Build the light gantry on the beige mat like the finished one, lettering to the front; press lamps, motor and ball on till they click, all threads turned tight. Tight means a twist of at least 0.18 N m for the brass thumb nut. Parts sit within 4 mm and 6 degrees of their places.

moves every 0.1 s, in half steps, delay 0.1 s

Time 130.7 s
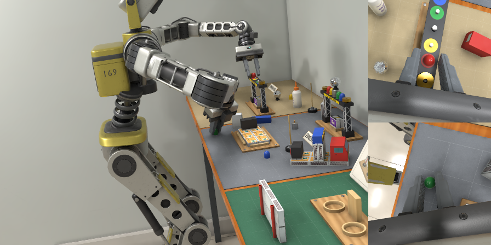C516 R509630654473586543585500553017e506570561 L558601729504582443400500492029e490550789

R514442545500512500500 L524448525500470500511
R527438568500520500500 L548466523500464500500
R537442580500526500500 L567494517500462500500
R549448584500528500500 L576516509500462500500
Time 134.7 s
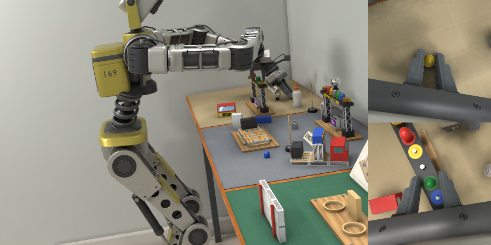C516 R560601711509586550598501482029e534559615 L597630735550582473453500412017e507558774

R498474489500502500500 L500470500500504500500
R496464472500504500500 L497446498500516500500
R493464455500508500511 L491428496500530500500
R490476430500514500500 L482420494500536500500
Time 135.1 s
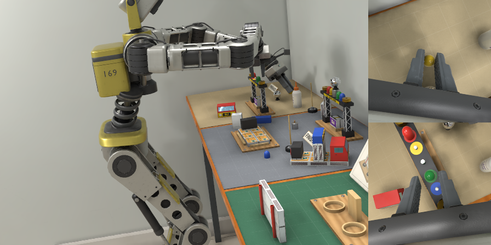C516 R559596707510586550598501480029e534557612 L597622735548582469446500416017e506555775

R487494408500518500500 L473420492500538500500
R485504399500518500500 L462424491500538500500
R484510398500516500500 L450432490500538500500
R484514398499518502500 L440440490499538502500
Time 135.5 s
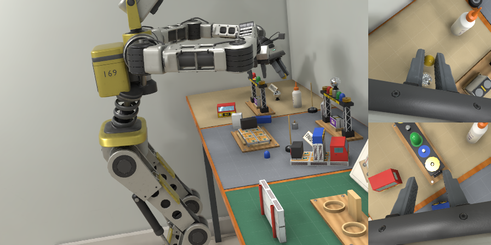C516 R557594690516586549595500469040e531556594 L591607733539582458427500432017e502551780

R485516396499518502500 L433448490499538502500
R484516398500518500500e447498411 L426458489500538500500e468484526
R485516399500518500500 L421466489500538500500e462486527
R485518399500518500500 L417476488499538502500e465490524
